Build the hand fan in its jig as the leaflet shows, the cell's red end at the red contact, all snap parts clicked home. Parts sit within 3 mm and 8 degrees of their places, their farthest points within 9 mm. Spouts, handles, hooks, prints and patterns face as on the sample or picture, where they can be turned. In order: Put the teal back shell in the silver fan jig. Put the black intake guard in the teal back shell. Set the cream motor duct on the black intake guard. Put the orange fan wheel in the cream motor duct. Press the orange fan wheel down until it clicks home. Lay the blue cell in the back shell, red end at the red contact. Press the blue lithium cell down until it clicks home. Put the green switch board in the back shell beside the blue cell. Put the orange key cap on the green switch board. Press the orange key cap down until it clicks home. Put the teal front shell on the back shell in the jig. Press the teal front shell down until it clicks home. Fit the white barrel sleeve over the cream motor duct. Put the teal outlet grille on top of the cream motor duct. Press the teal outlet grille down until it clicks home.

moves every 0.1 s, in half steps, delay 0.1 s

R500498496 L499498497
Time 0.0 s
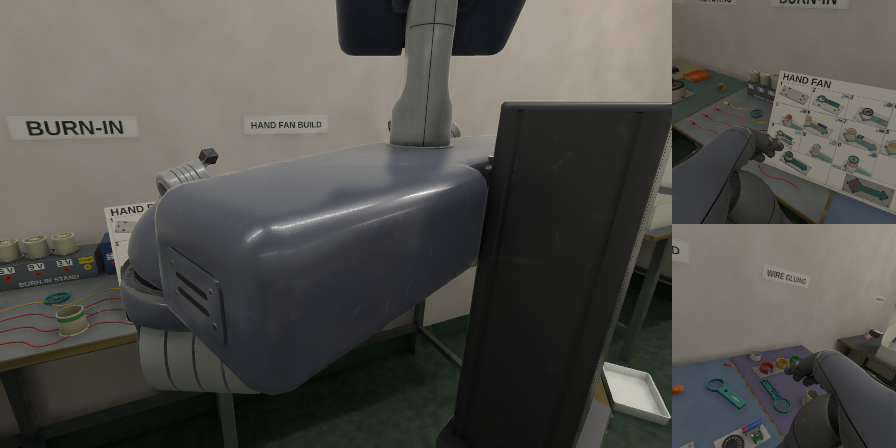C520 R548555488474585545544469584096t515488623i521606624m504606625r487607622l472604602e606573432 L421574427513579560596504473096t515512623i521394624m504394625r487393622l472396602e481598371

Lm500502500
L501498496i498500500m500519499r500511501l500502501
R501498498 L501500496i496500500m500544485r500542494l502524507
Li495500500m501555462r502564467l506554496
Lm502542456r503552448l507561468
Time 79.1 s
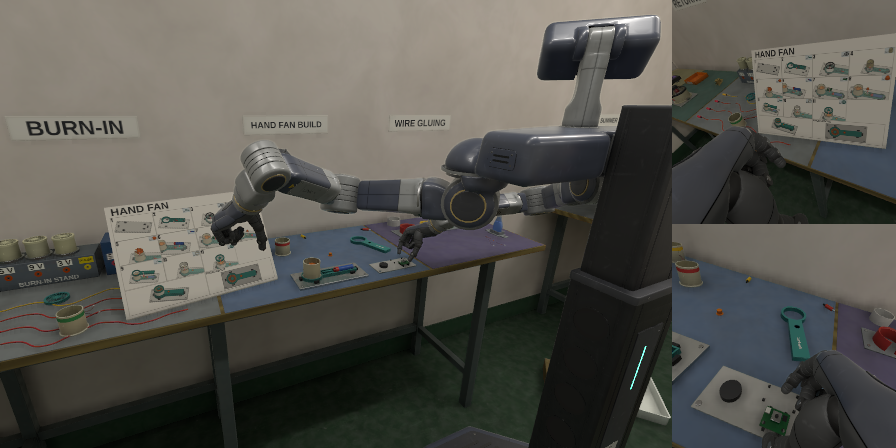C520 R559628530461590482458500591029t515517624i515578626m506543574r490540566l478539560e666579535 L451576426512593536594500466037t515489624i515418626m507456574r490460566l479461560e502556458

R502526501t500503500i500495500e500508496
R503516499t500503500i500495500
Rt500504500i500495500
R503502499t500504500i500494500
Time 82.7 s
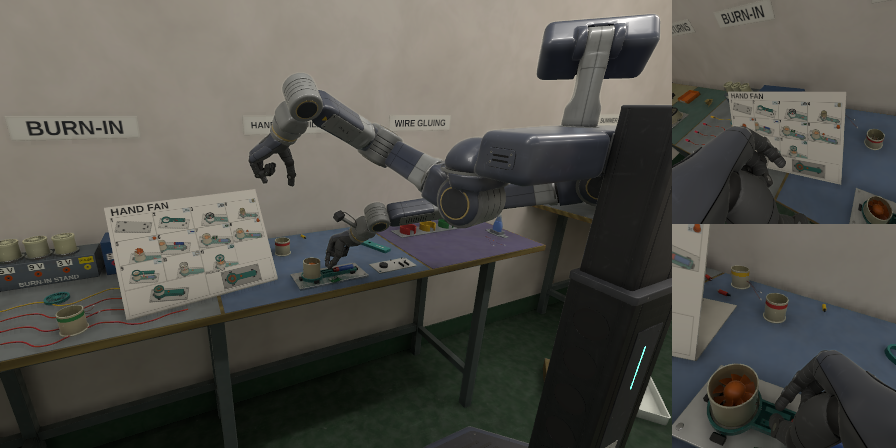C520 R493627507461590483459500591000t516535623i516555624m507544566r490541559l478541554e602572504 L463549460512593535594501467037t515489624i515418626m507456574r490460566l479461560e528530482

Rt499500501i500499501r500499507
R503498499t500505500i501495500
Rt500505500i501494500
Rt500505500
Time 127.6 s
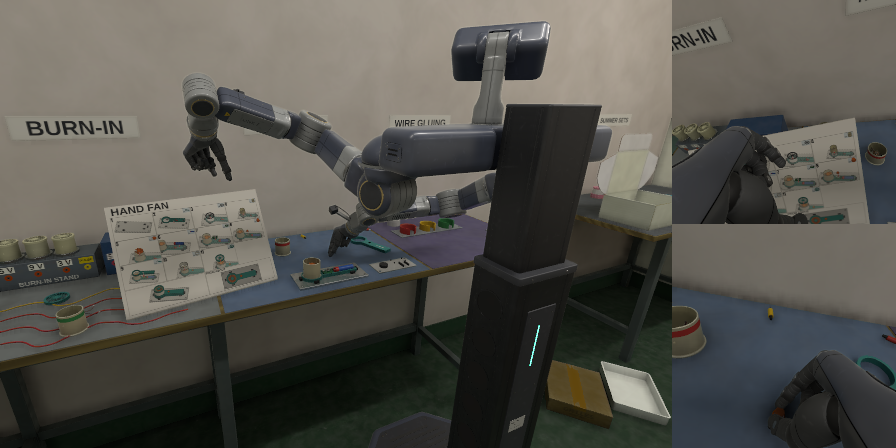C520 R494634548458591493483500598001t516535624i516556625m507545564r490543557l478541552e597585542 L423548476525593528575500434037t515489624i515418626m507456574r490460566l479461560e482523490

R503480499t500507498i501492497
R502468494t500505499i501495498
R501462485t501504499m500500502r500499502l501499501
R501460458502500501500i501495499m500500503r500499503l501499502
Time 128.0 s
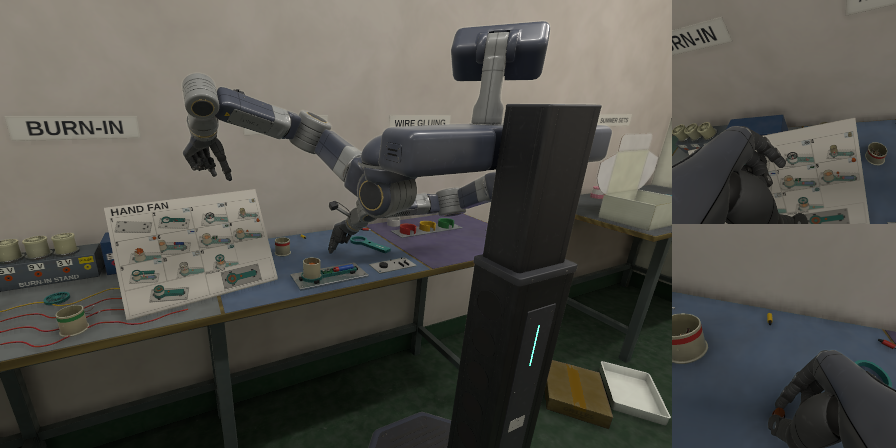C520 R494629548458591493483500599001t515534624i516556625m507545564r490543557l478541552e597584543 L423549476525593528575500434037t515489624i515418626m507456574r490460566l479461560e482523490

R501462430504500500500r500499503e472488494
R498470414e462490488
R498480408t500506499m500499501l500500501e458498480
R500490404t500505499e458502476
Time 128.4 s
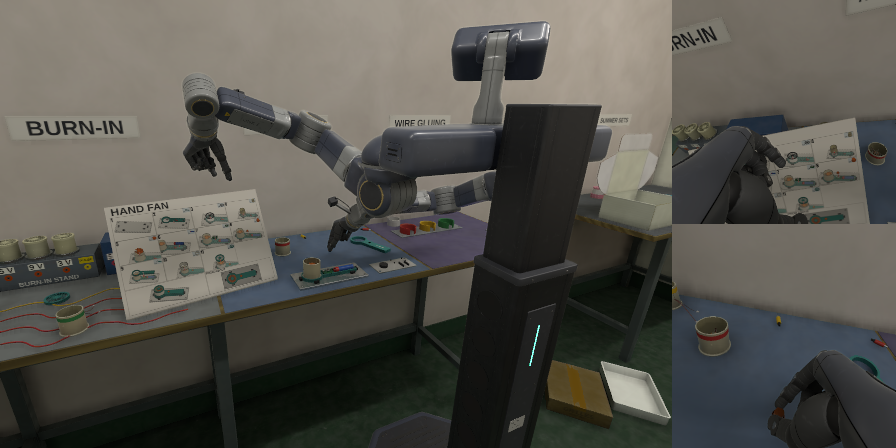C520 R494622532458591495483498598001t516534624i516557626m507544567r490542560l479540554e592582541 L423549476525593528575500434037t515489624i515418626m507456574r490460566l479461560e482523490

R499496406498500499500e457506471
R500504415e462508471
R500506427496500500500e469508474
R502510449
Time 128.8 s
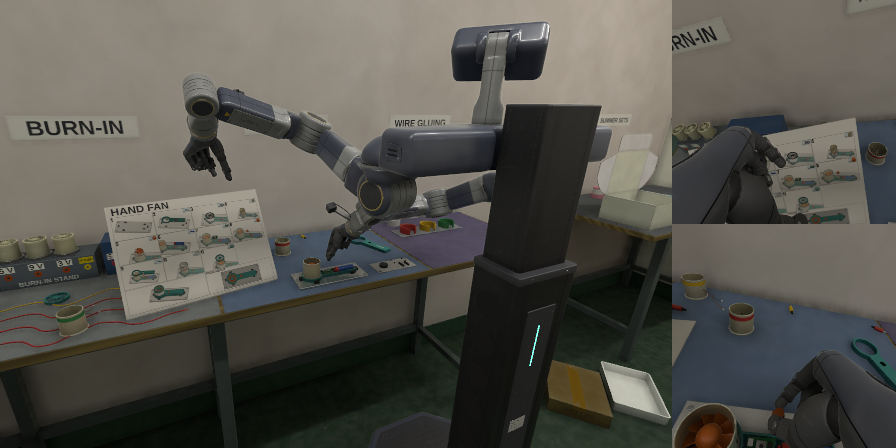C520 R493622513459591494483499599001t516534625i516557626m507544567r490542560l478540554e583583535 L423549476525593528575500434037t515489624i515418626m507456574r490460566l479461560e482523490

R502512471
R502506488
hold
hold
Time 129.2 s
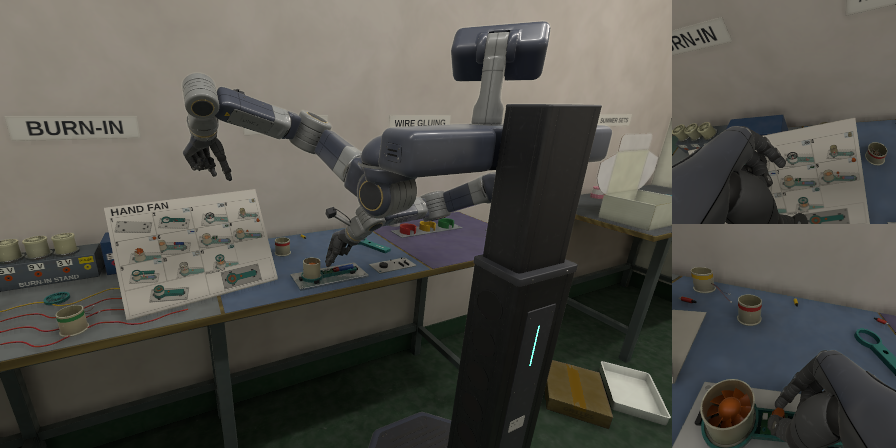C520 R493624507458591493483500599001t516534625i516557626m507544567r490542560l478540554e580584532 L423548476525593528575500434037t515489624i515418626m507456574r490460566l479461560e482523490

R501508498
R501514498
R501516498
R501512498
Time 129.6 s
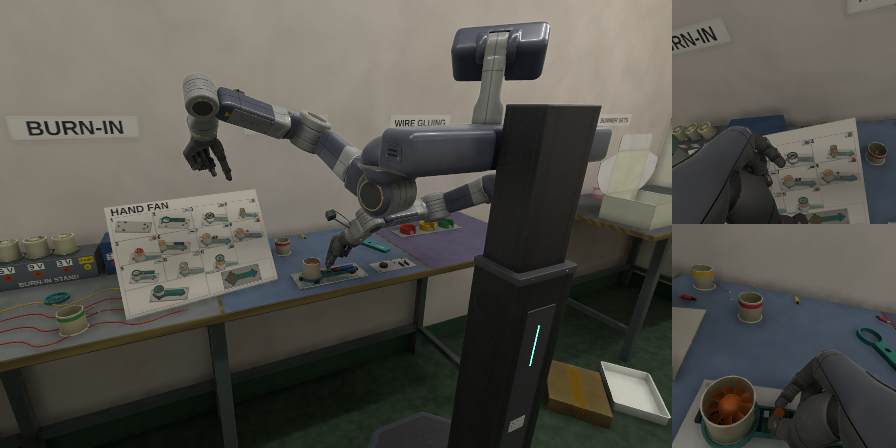C520 R493626507458591493483500599001t516534625i516557626m507544567r490542560l478540554e580585532 L423549476525593528575500434037t515489624i515418626m507456574r490460566l479461560e482523490

R503506499
hold
hold
hold
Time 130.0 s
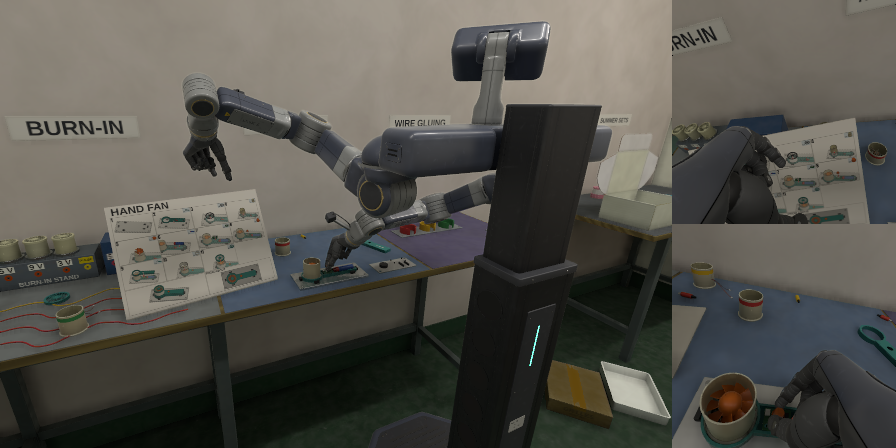C520 R493627507458591493483500599001t516534625i516557626m507544567r490542560l478540554e581586531 L423548476525593528575500434037t515489624i515418626m507456574r490460566l479461560e482523490

hold
Rt500503499i500498499
Rt500501500i500501500
Rt500498500i500502500
R501498498t500497500i500503500
R501492498t500496500i500504500
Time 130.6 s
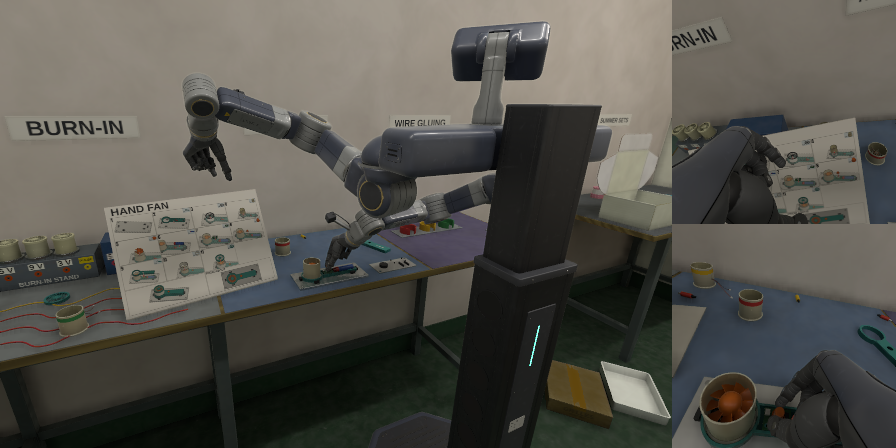C520 R493628507459591493483500599004t516532625i516559626m507544567r490542560l478540554e581586531 L423549476525593528575500434037t515489624i515418626m507456574r490460566l479461560e482523490

R503486499t500496500i499505500
R503482499t500499500m500500502r500500502l500500502
R502482501i499502500m500500505l500500503
R503488499
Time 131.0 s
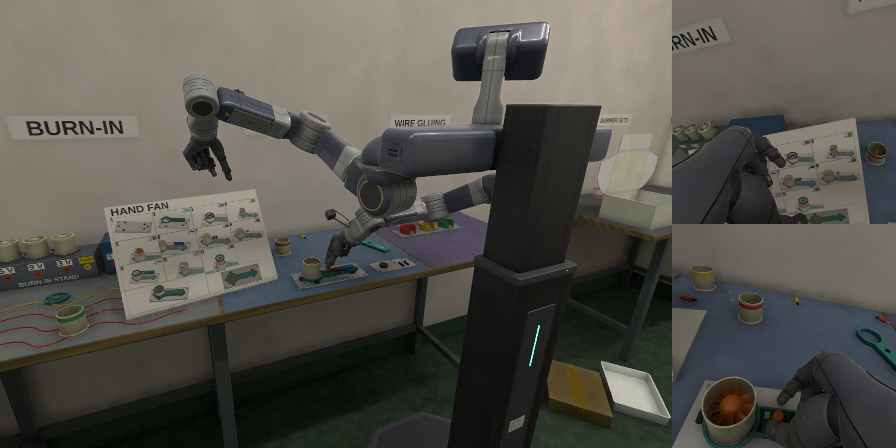C520 R493625507459591493483500599009t516530625i516563626m507543568r490542561l478540555e580585531 L423549476525593528575500434037t515489624i515418626m507456574r490460566l479461560e482523490

Rm499500504r500500502
Rt499501500i500499500l500500502
Rm500500502r500500502
Rt500505500i501495500r500498503l501499502
Rt500506500i501494500m500500501
Rt500506500i501493500r500499502
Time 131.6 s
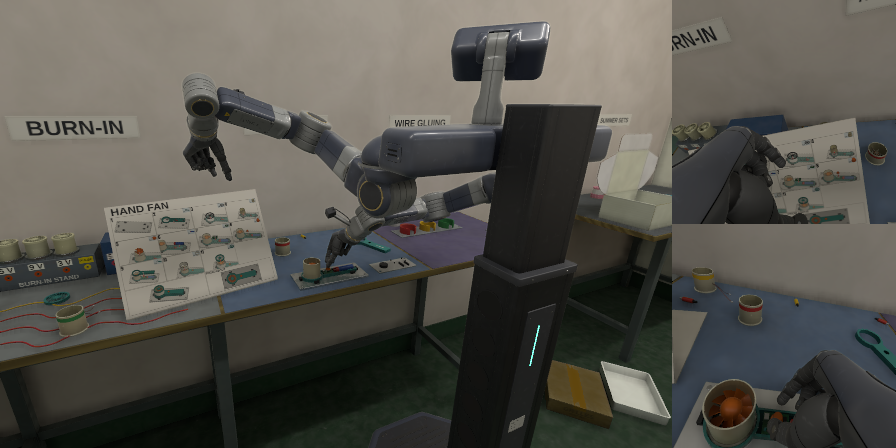C520 R493624507458591493483500599004t515533625i516561626m507543574r490541565l478540559e580585532 L423549476525593528575500434037t515489624i515418626m507456574r490460566l479461560e482523490

Rt500506500i501493500
Rt500506500i501494500
Rt500506499i500495499
R503500499t500505498i500494498
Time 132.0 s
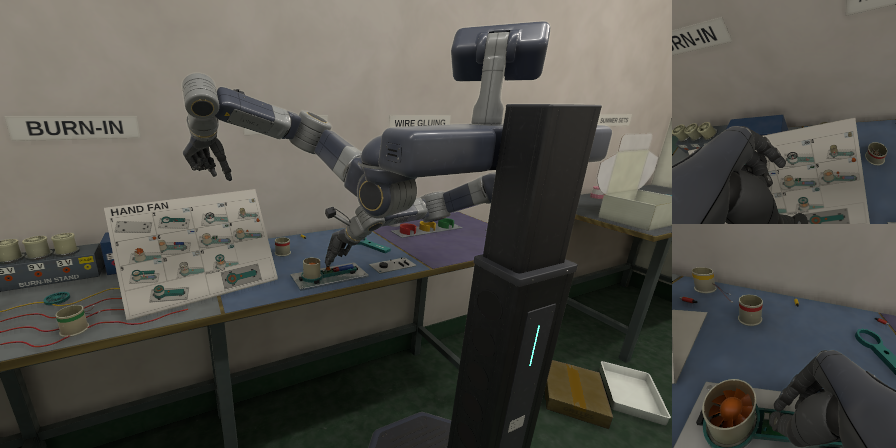C520 R493624507459591493483500599000t515539625i517554626m506543574r490540566l479539560e580585532 L423549476525593528575500434037t515489624i515418626m507456574r490460566l479461560e482523490

R503508499t500509497i501490497m500500498r500500498l500500498
R503516497t500505499i500496499m500500497r500500497e504502501
R503518497i500498499l500500498e504502501
R504520500t501508498i501494498
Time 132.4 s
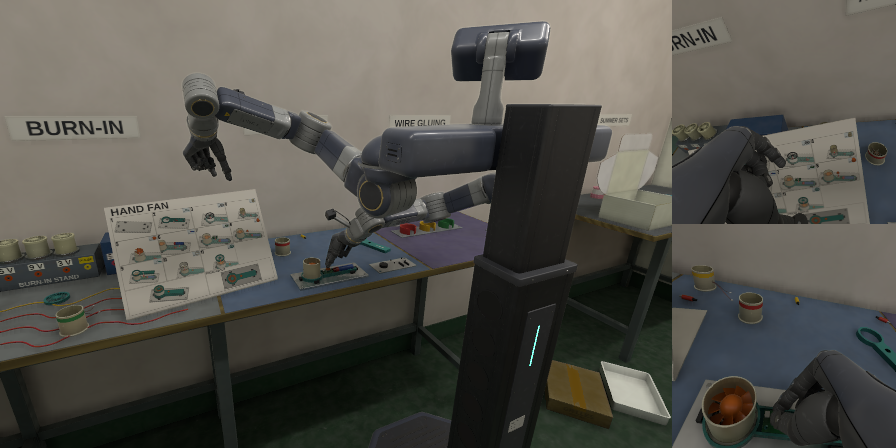C520 R493626507458590493483500599000t515540625i517551625m506543572r490540564l479539558e580585532 L423548476525593528575500434037t515489624i515418626m507456574r490460566l479461560e482522490

R504520500t501514495i502488495m500500498r500501498l500501498
Rt501517494i503485494m500500497r500500497l501501498
R503510499i503484494m500500497r500500497l501501498
R503502499499498497500i502485494m500500497r500500497l500501498
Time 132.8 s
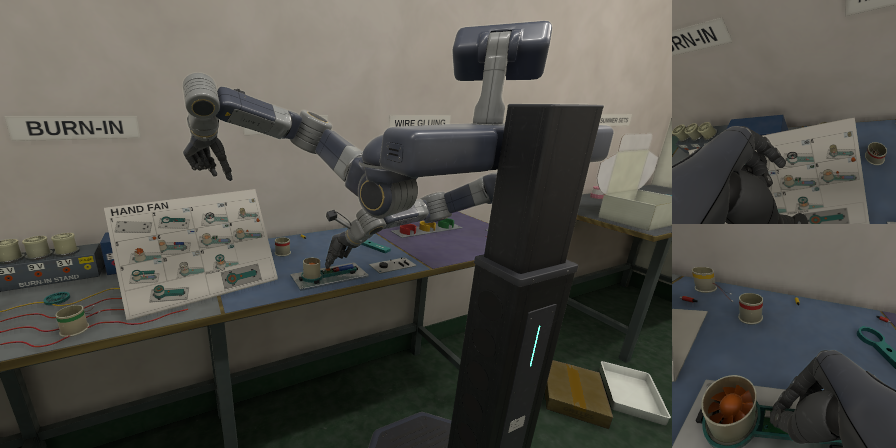C520 R493626507457590493483500599000t516541625i518551625m506543570r490541562l479540556e581585531 L424548476525593528575500434037t515489624i515418626m507456574r490460566l479461560e482523490

R502492501m500500497r500500497l500500498
R504486500t501512495i501488495m500500497l500500498
R503488499t501511496r500501498l500501498
Rt501512495i498488495m500501498
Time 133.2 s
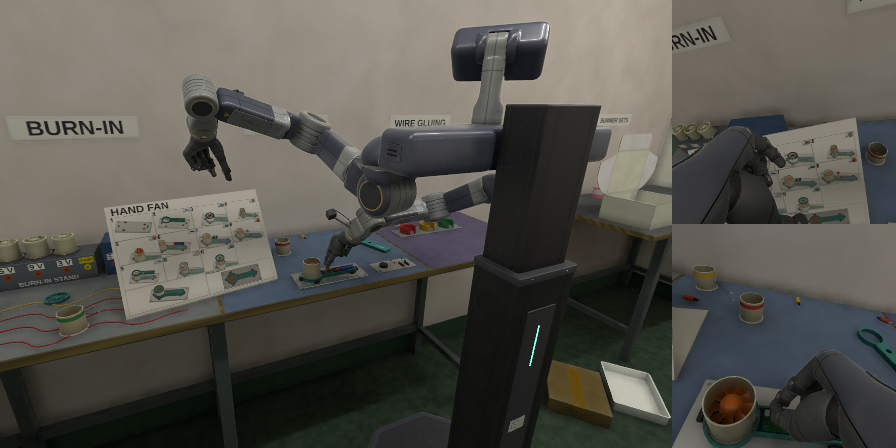C520 R493625507459591492482500598000t516542625i521551626m506543566r490540559l479541553e581585532 L423549476525593528575500434037t515489624i515418626m507456574r490460566l479461560e482523490

Rt501515494i500485493
R503498499m500501498r499501499l500500499
R503496499t501514495i500485494
R506488502500502500500t501503498i497495498m500500502r500500501l501499501
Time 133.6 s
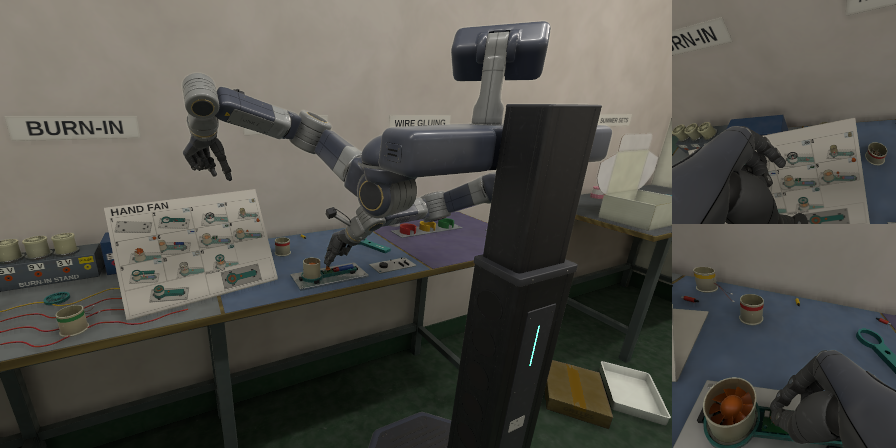C520 R493624507458591492482500598000t515543624i522550625m506544564r490541557l478542552e580585532 L423548476525593528575500434037t515489624i515418626m507456574r490460566l479461560e482523490

R509478510502506501500t500482501i496512501m500499507r500498503l501497503
R523476530504514500500t500467501i496532501m500499509r500499506l501497505e505488510
R536478552506524500500t500469500i497529500m500500506r500499505l500499506e515492516
R547484569506532500500i497524499m500500505e523498519
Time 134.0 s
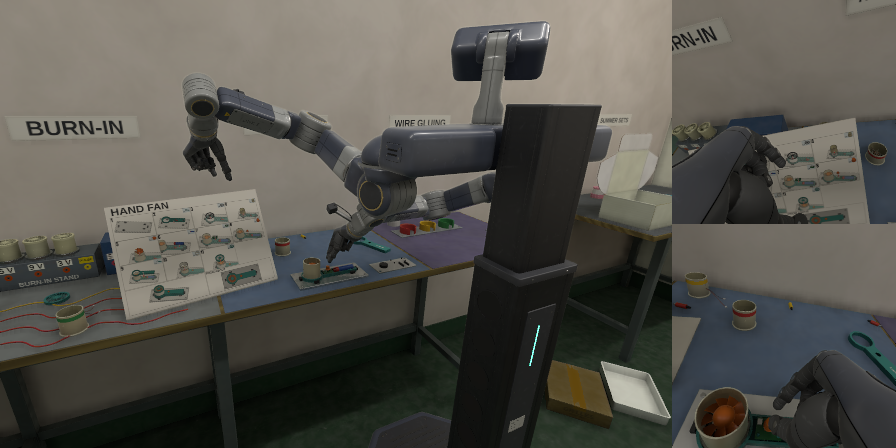C520 R495620510458591496487499599010t515528625i518562627m506543569r490540560l479539555e581583533 L423548476525593528575500434037t515489624i515418626m507456574r490460566l479461560e482522490

R552488577504534500500r500500502e529502519
R554492582503536499500r500500502l500500502e535502522
R556496585500538500500r500500502e535504520
R556498585500538500500r500500502e538506519
